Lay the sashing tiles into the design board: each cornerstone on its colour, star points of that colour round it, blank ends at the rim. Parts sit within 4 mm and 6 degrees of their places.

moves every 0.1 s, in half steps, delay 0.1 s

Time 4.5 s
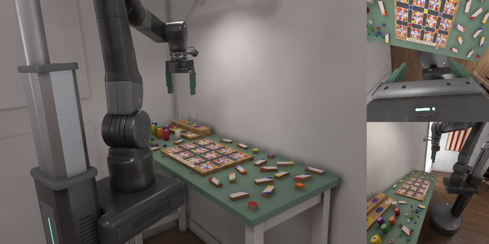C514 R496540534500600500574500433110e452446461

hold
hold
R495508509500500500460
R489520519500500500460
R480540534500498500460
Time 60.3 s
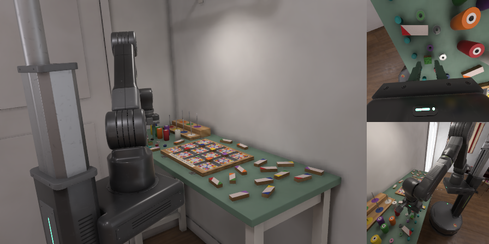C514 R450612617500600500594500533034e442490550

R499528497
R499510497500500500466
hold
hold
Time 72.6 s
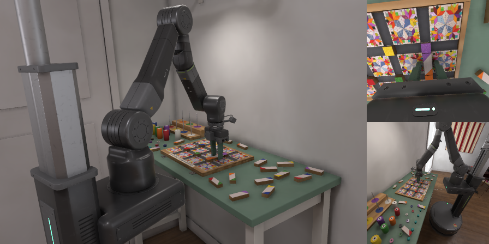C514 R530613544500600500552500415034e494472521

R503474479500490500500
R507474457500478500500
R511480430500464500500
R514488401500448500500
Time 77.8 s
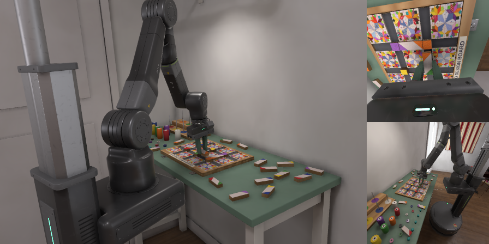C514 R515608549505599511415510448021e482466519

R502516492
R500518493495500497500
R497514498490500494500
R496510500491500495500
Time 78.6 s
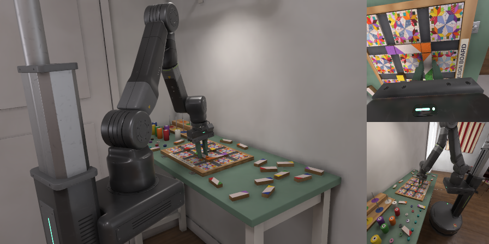C514 R515614548502600502415503448021e484470525

hold
R499500497500500500500
hold
R499500497500500500513
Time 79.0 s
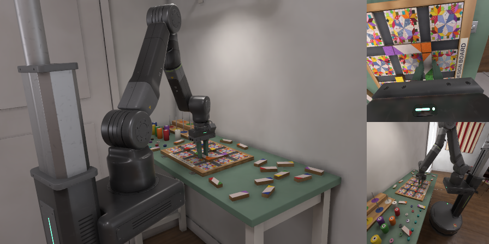C514 R515614548500600500415500448021e485471525

hold
hold
R498500499
R498496499
R500486496
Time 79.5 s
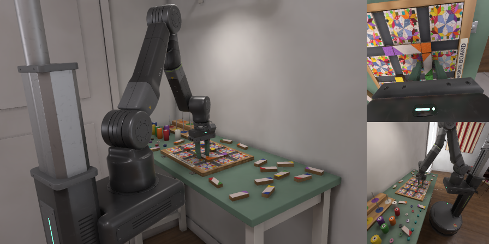C514 R515614548500600500415500448034e485471525

R500476488
R501472470500502500500
R505476447500504500500
R508484419500506500500
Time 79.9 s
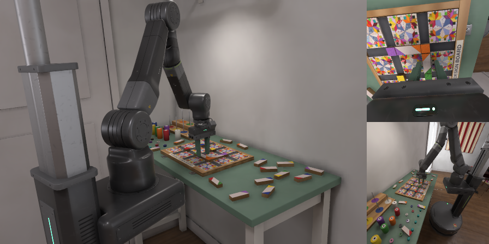C514 R515609544500600500414500448034e484466518

R510494397500506500500
R511498383500508500500
R511500379500508500500
R510502376498508499500
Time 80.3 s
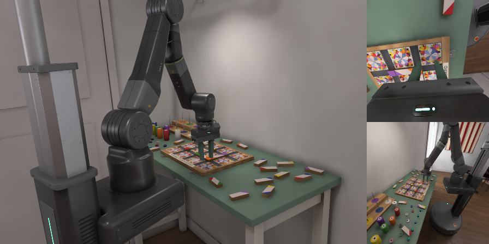C514 R518608521500600501412500453034e489462507

R511504379498508499500
R510508392498508499500
R509512410498506499500
R504510438498504499500
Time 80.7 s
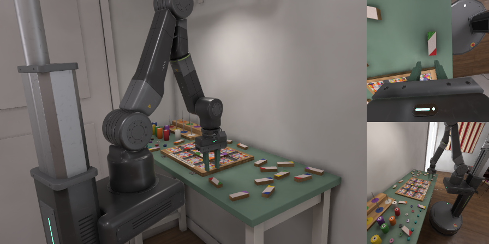C514 R521610495500600501409500459034e498462497

R503508463
R501504482
hold
hold
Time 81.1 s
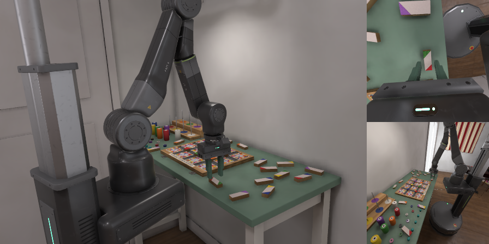C514 R522611490500600500409500459034e501462495

hold
hold
hold
R499500502
hold
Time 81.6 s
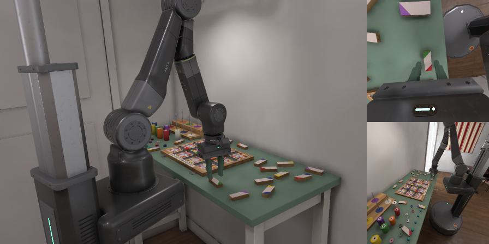C514 R522611490500600500409500459034e501462496

hold
hold
R498518499
R498536499
R498530499
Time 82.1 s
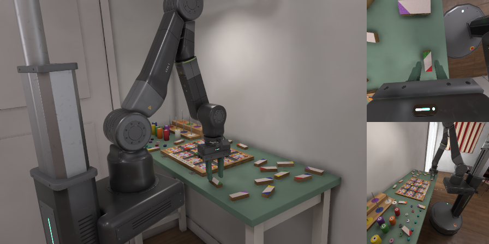C514 R522615490500600500409500459034e505466498

R500512500500500500466
hold
hold
hold
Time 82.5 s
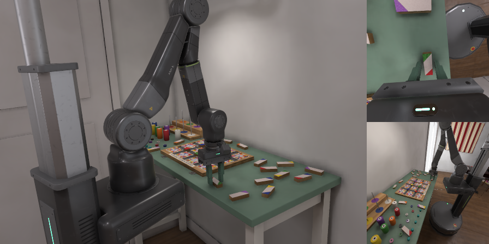C514 R522617490500600500409500459023e507467500

hold
hold
R496498502
R495488513
R493476528
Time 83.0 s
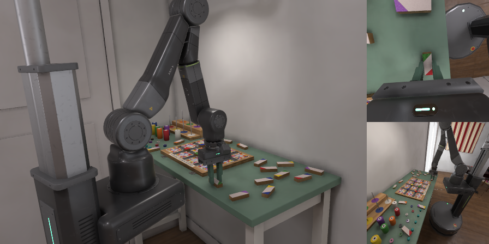C514 R522616491500600500409500459021e505466500

R486460555503498499500
R481450584504496498500
R475458609506494497500
R471476624506494497500
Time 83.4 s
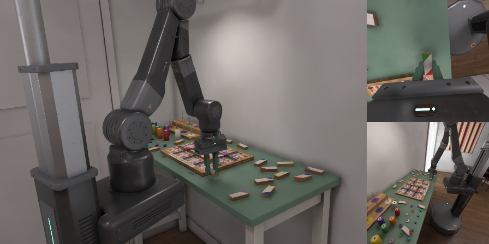C514 R519608505502600501409502458021e490460502

R468490632505494499500
R469498635505492499500
R472500634508492498500
R471500632508494498500
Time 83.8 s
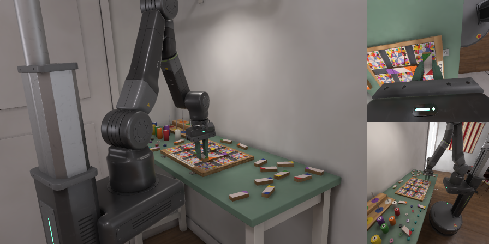C514 R512606533503600505412505453021e480462513

R471502627506494497500
R474504619506494497500
R479508594505496499500
R485512568504496500500
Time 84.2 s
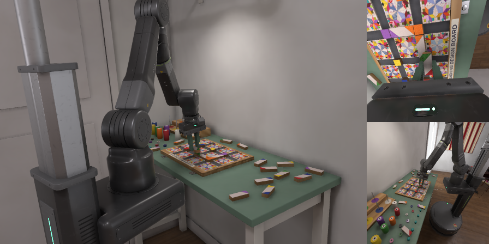C514 R505607562505599510414509449021e474466523

R491510539
R497506517
hold
hold
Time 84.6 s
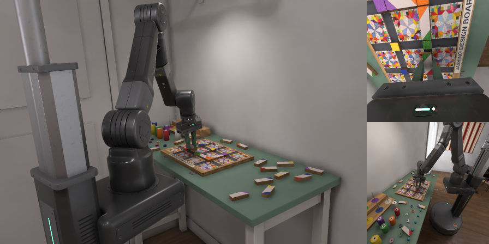C514 R504608568505599511415510448021e473469527

R499500497501500498500
hold
hold
hold
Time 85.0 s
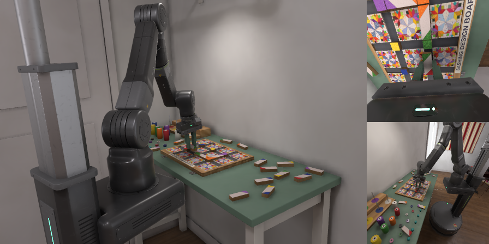C514 R504608567505599511415511448021e473469527

hold
R500498496
hold
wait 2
R501508494
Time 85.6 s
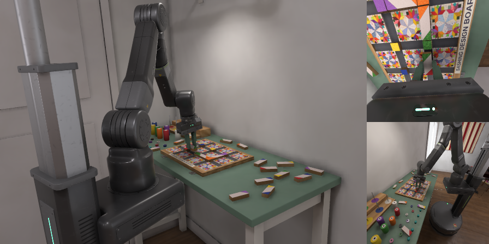C514 R504608567505599511415511448021e473468527

R503516490
R502516492495500497500
R499512497488500493500
R496510500
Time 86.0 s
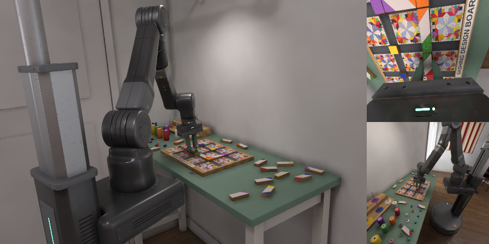C514 R504612566508599507415510448021e473471530

R497508498496500500500
R500506496495500509500
R501504498490500517500
R500502500492500514500
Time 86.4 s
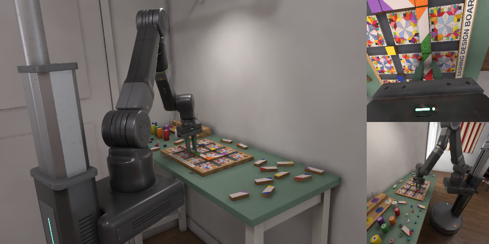C514 R504613566502600501415503448021e475473532

hold
R499500497
hold
R499500497500500500513
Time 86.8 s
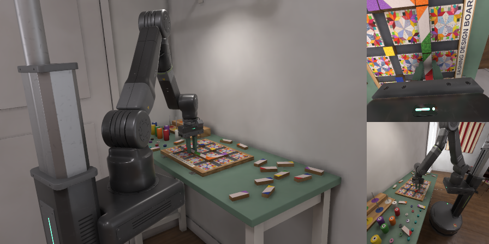C514 R504614566500600500415500447021e476473532

hold
hold
hold
R501496498
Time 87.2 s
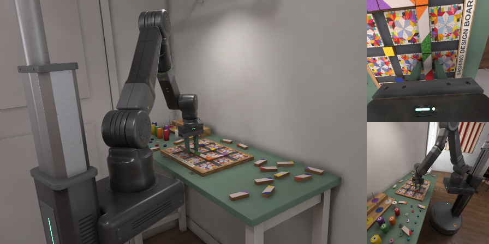C514 R504614566500600500415500447034e476474532

R498486499500498500500
R494476503500492500500
R478472513500478500500
R461476523500462500500
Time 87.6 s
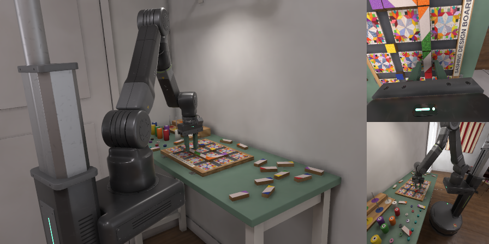C514 R501609568500600500422500438034e474471530

R440484539500442500500
R424494550500424500500
R414500556500414500500
R408500557502410501500
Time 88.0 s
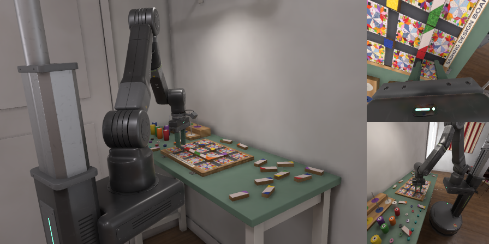C514 R486608578501600500460500408034e463472533

R408500557502408501500
R411502557500410500500
R421508551499420502500
R433510542499432502500
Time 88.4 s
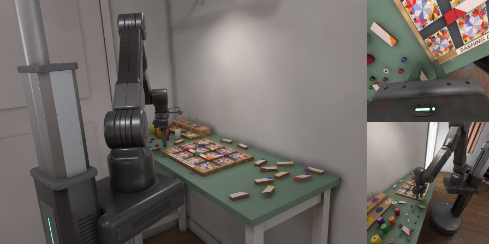C514 R467609590500600500525499403034e452475538

R456510527502452501500
R473506514502472501500
R487502506502488501500
hold
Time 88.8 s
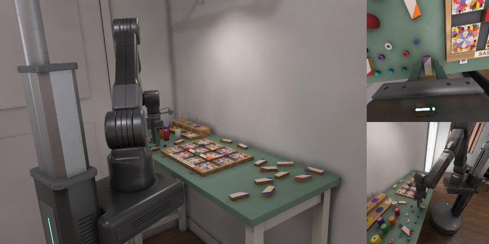C514 R460611594500600500548500412034e448478540

R501498498500500500500
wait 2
R500518496
R500536496
R499530497
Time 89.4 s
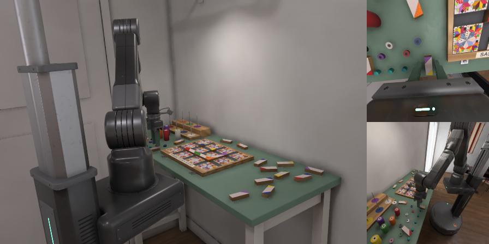C514 R460614594500600500548500412034e448480543

R501510498500500500466
R501500498
hold
hold
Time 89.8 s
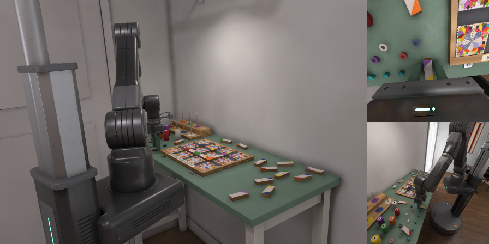C514 R460617594500600500548500412034e448481544

R499498497
hold
R502496497
R512486491502506501500
R526474483502516501500
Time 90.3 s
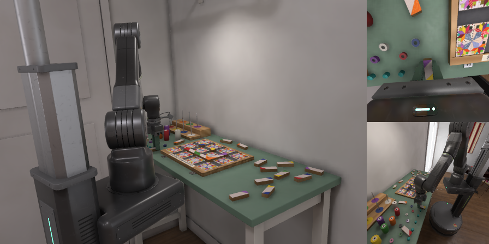C514 R460616594500600500548500412021e448480543

R551460472501530503500
R574452460502542504500
R596460447503556502500
R610476439503564502500
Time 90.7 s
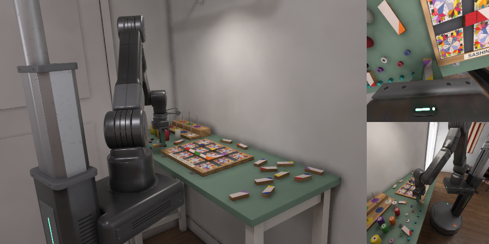C514 R473608588498600502524502403021e458473535

R616490436503568502500
R619496436505570503500
R619498436506568501500
R619498436504568500500
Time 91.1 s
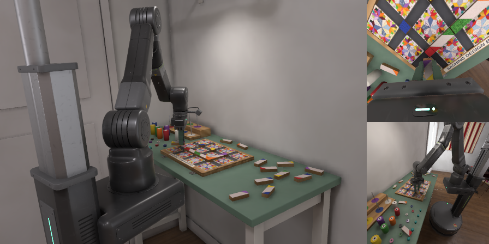C514 R499606575497600506472505404021e474470528

R616500436505568499500
R614502437505568499500
R602506444504560498500
R586510453502550497500
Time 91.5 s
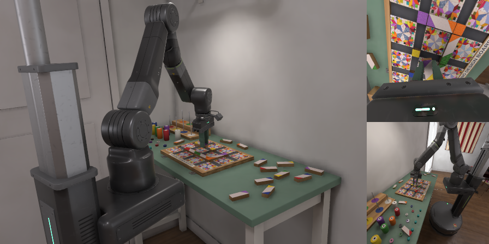C514 R524607562501599511429508430021e488470522

R559508467502534497500
R534506481501520498500
R514502492501510498500
R504500498
